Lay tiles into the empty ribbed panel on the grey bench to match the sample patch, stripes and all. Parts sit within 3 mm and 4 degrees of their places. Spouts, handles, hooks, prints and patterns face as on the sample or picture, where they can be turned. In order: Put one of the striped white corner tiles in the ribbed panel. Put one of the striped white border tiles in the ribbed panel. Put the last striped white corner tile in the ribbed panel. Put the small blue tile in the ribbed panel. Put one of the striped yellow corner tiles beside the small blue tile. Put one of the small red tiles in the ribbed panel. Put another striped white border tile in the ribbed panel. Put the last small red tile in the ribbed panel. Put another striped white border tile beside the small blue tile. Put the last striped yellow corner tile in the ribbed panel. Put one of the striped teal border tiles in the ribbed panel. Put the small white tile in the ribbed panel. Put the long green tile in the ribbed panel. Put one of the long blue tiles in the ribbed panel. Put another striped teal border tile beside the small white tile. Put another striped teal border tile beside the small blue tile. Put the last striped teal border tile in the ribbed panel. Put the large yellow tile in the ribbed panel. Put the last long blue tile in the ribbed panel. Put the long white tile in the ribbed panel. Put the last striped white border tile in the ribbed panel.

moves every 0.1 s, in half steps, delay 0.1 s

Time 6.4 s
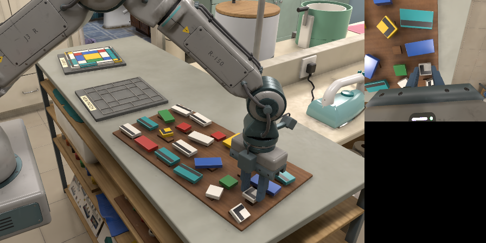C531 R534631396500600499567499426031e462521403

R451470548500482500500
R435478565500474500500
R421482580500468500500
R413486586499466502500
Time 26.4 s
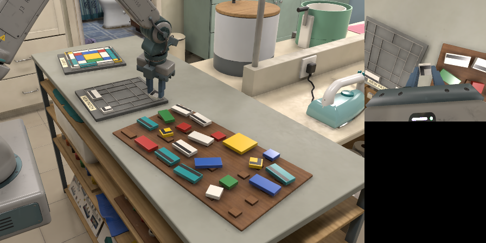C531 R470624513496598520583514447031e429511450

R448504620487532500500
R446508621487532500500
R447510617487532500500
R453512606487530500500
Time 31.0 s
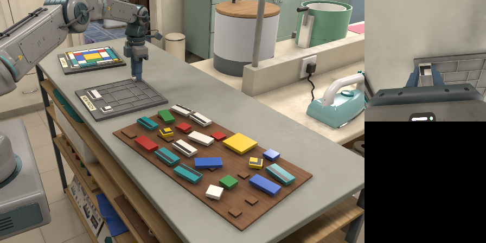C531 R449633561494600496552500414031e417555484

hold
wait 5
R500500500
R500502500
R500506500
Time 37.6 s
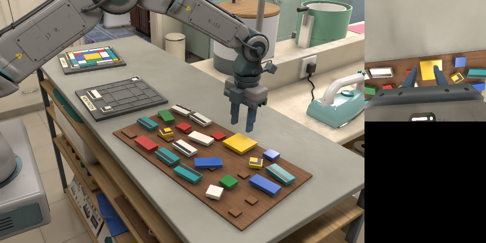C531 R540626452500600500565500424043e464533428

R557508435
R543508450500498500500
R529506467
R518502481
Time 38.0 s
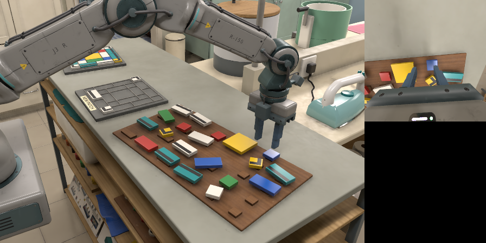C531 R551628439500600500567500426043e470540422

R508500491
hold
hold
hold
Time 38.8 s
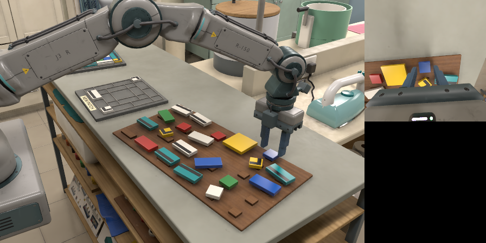C531 R553632437500600499567499426043e472543421

R498514499
R500508500
hold
R500502500
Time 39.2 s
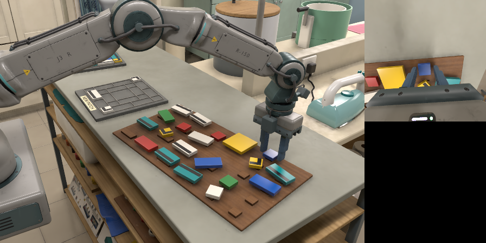C531 R553634437500600500567499426043e472544422

R500500500500500500460
R500500500500500500460
R500500500500500500460
R500500500500500500490
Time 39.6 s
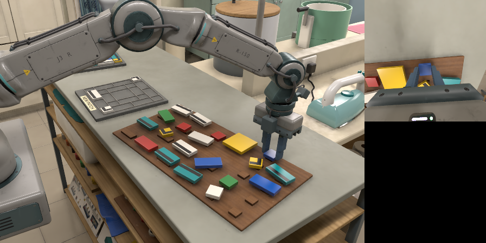C531 R553634437500600500567499426031e472544421

R500498500500500500490
R500486500500500500490
R497474500
R487468510
R473470524500502500500e477464522
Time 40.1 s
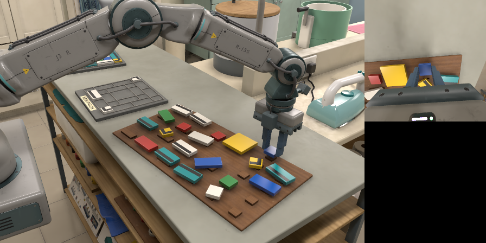C531 R552629437500600500567500426031e471541422

R455476543e467454532
R438482558499504502500
R425486568499504502500
R420490574500506500500
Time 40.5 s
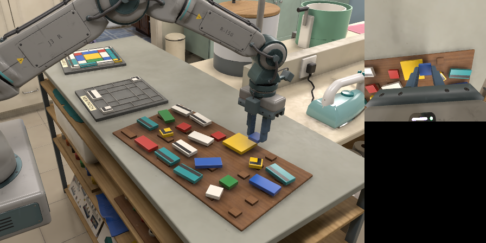C531 R542626447500600499565499424031e465533427

R417492577
R416494576500504500500
R416498576500506500500
R416500576
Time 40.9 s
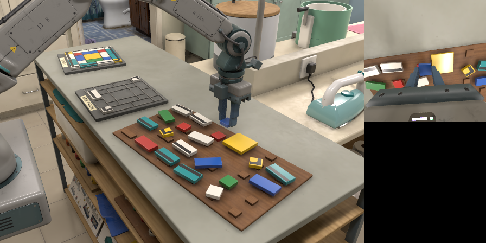C531 R522624466501600500562499422031e451521438

R417500577500504500500
R417498577500506500500
R417500577
R417500577502504501500
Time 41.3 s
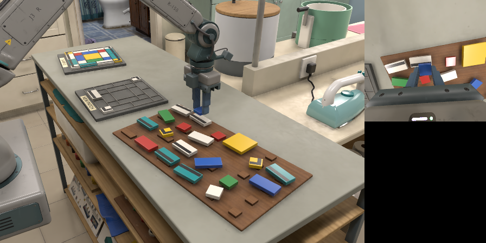C531 R506624481501600500559499420031e443517444

R416500576500506503500
R417500577
R416500579500504500500
R417502577501506498500
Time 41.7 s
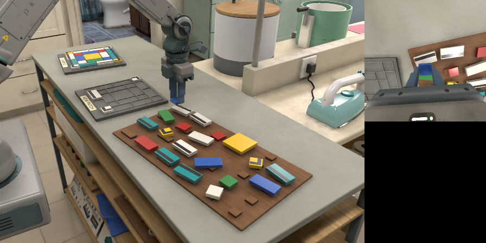C531 R488624498500600500557500418031e433515451

R416506576
R419510576502504501500
R426512569502504501500
R435516558500504500500
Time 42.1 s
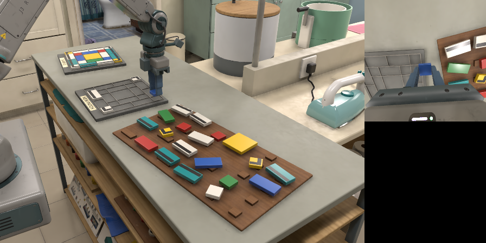C531 R470626515501600500554500416031e424516459

R451516545
R465516534500502500500
R479514519
R490512510
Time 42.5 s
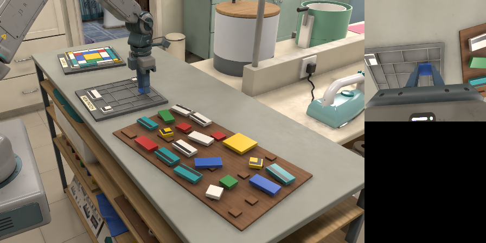C531 R460630524501600500552500415031e418520465

R496506505
hold
hold
hold
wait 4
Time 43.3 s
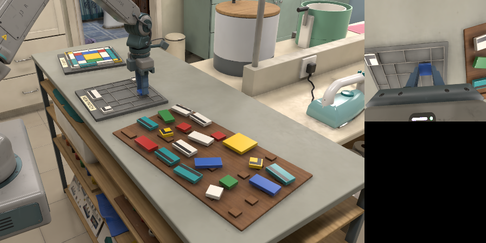C531 R460631525501600500552500415031e418521466

hold
R498506499
R498512499499502502500
R500512500
R503510500
R501510498e495504506
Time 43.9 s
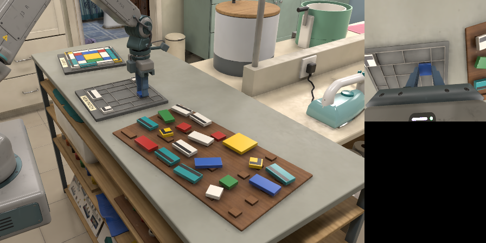C531 R459633525500600500551500414031e418522467

R498508499
hold
R500502500
hold
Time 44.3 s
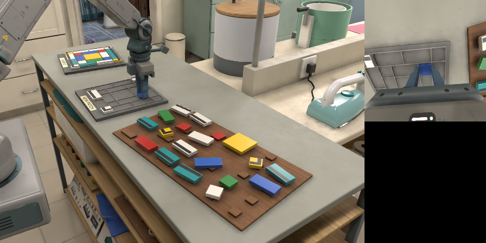C531 R459634525500600500551500414031e418523468

hold
R500500500500500500512
hold
hold
hold
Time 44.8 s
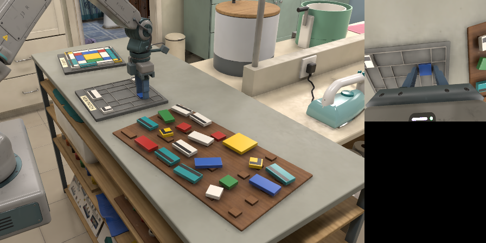C531 R459634525500600500551500414043e418523468

R501492498
R501480498
R506472492
R518470478500504500500
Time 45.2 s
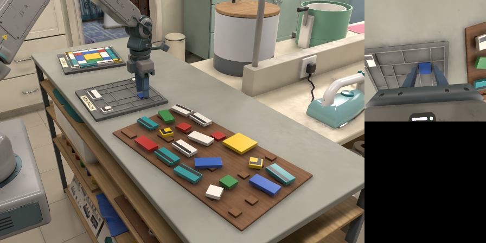C531 R460631524500600500552500414043e417521467

R535474459500510500500
R553476440500514500500
R567482423500518500500
R576488412500522500500
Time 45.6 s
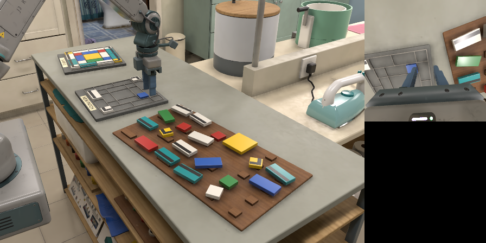C531 R470626512500600500543500410043e421516460

R578492406500522500500
R581494406500522500500
R581498406500522500500
R581500406500522500500
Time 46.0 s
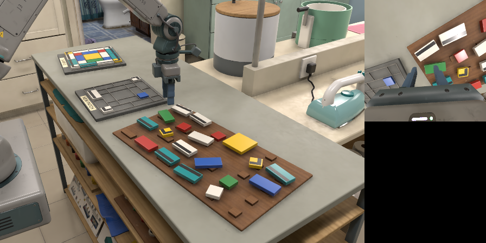C531 R488625492500600500527500404043e430513452

R579500405500522500500
R580500403500524500500
R581500406498524499500
R582500407498522499500
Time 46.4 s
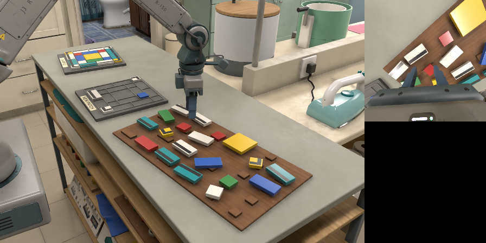C531 R505625471500600500510500400043e439514444

R581500406500522500500
R581502406500522500500
R581504406500522500500
R581508406500522500500e549536470
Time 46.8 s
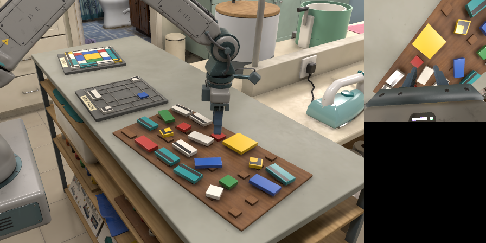C531 R520625453500600500495500400043e447517438

R577510411498520499500e548538472
R567510423498518499500e545536469
R554508436500516500500e537532470
R542506451500512500500
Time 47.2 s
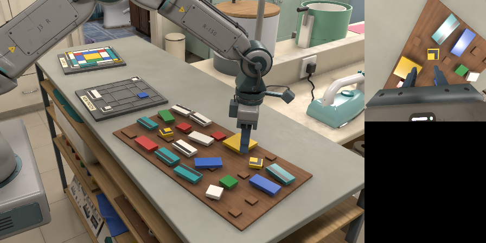C531 R536627434500600499480499402043e458525431

R528504469500508500500
R517502483
R508500491500502497500
hold
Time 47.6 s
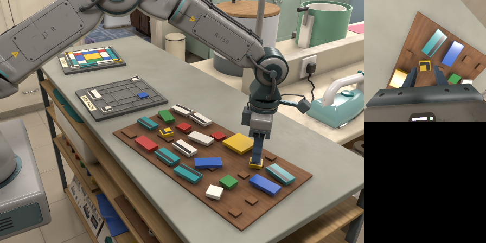C531 R542628428500600499475500403043e463529427

R499498502500500500500
R500500500
hold
hold
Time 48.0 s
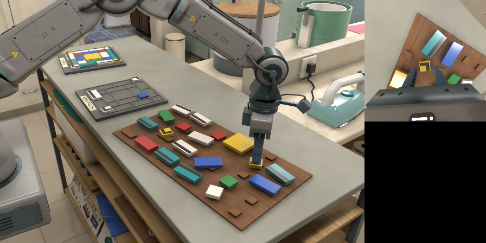C531 R542628428500600499475500403043e463529427

hold
R500512500
R500524500
R499528502
R499522502
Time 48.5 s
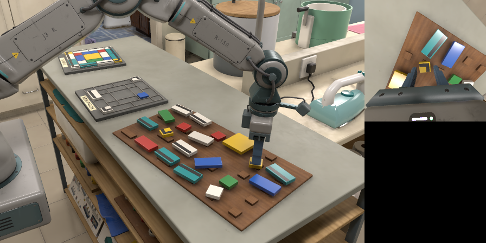C531 R542630428500600499475499403043e463531427

R500514500
R500508500
R500504500
R500502500501500498460
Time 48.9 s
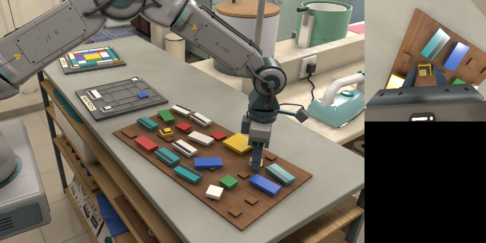C531 R542634428500600499475499403043e464532427

R500500500501500498460
R500498500500500500460
R500500500500500500490
R502498501500500500490
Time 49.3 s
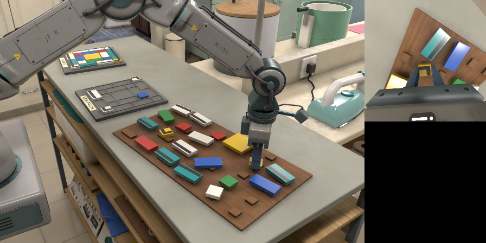C531 R541634428500600500475500403031e464532427

R500486500500500500490
R499474502500498500500
R489468514500496500500
R477470528500492500500
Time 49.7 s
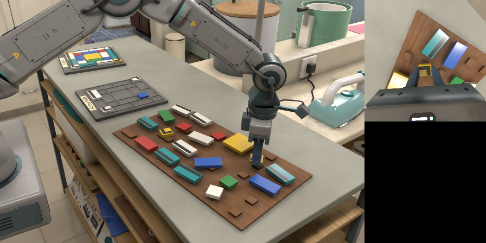C531 R541630428501600500476500403031e463531427

R463476550500488500500
R449480567499484502500
R439486582499480502500
R434490588500478500500
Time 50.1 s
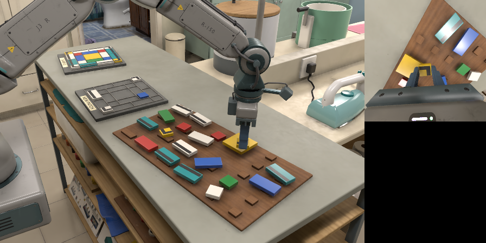C531 R532625440500600500486500401031e457524431

R430494590500478500500
R432496591500478500500
R432498591500478500500
R432498591500478500500
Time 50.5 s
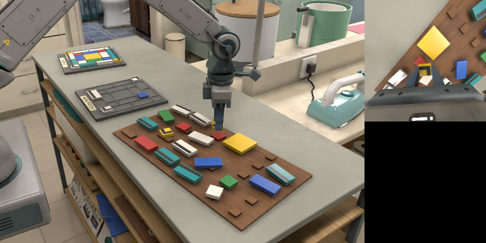C531 R516624463501600500505500400031e445517441

R430498590502478501500
R430500590502478501500
R432500591500478500500
R430500593500478500500e459502541
